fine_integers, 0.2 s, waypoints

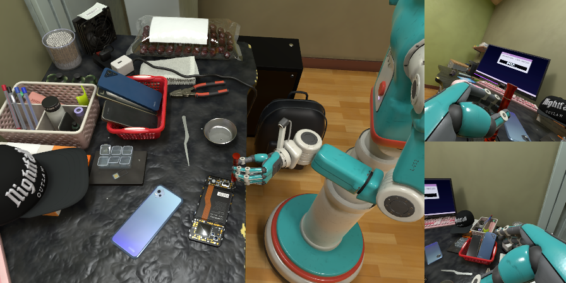R 422 -95 344, -5 79 -61, 99 10 5, 63, tips 10 -8 81, 14 69 82, 3 70 83, -8 70 80, -19 69 68. L 336 233 93, 98 19 -9, 16 -95 -27, 6, tips 13 -26 81, 13 -43 84, 2 -41 84, -8 -38 80, -14 -26 40. Camera 300 585 632, 15 -59 -80, -96 -27 2
42227,-9536,34399,-15644,-17788,-8263,6340,983,-761,8133,1394,6941,8211,259,6984,8272,-829,7006,8029,-1857,6864,6761,33572,23345,9336,-21081,938,-18803,587,1311,-2589,8104,1334,-4264,8419,245,-4067,8352,-843,-3816,8033,-1426,-2579,3983

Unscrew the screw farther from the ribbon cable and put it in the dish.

42231,-9574,34394,-15644,-17798,-8270,6340,982,-761,8133,1394,6941,8212,259,6983,8273,-830,7005,8029,-1858,6863,6762,33605,23299,9297,-20480,-776,-17823,0,1111,-3899,7525,1311,-3151,8084,279,-3501,8113,-835,-3764,8017,-1352,-2588,3954
